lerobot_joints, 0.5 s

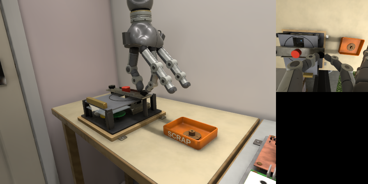R joints -33 26 -59 105 5 74 47, 547 -116 924, 0 1 -100, -23 -97 -1, 14, tips 0 -21 176, 30 124 157, 0 17 178, -30 124 157. Torso joints 625. Camera 138 -383 1028, 79 56 -25, 57 -82 -7
{"j1.pos": -33.5, "j2.pos": 26.2, "j3.pos": -59.0, "j4.pos": 105.4, "j5.pos": 5.2, "j6.pos": 74.3, "j7.pos": 47.2, "grip.pos": 9, "thumb_x.pos": 0.0, "thumb_y.pos": -20.5, "thumb_z.pos": 176.2, "index_x.pos": 30.3, "index_y.pos": 124.3, "index_z.pos": 157.0, "middle_x.pos": 0.0, "middle_y.pos": 17.0, "middle_z.pos": 177.9, "ring_x.pos": -30.3, "ring_y.pos": 124.1, "ring_z.pos": 157.4, "t1.pos": 625.0}

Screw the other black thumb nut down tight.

{"j1.pos": -22.2, "j2.pos": 21.1, "j3.pos": -43.3, "j4.pos": 105.0, "j5.pos": -2.2, "j6.pos": 71.1, "j7.pos": -7.5, "grip.pos": 8, "thumb_x.pos": 0.0, "thumb_y.pos": -18.5, "thumb_z.pos": 176.2, "index_x.pos": 30.3, "index_y.pos": 124.4, "index_z.pos": 156.7, "middle_x.pos": 0.0, "middle_y.pos": 17.6, "middle_z.pos": 177.8, "ring_x.pos": -30.3, "ring_y.pos": 124.4, "ring_z.pos": 157.1, "t1.pos": 625.3}
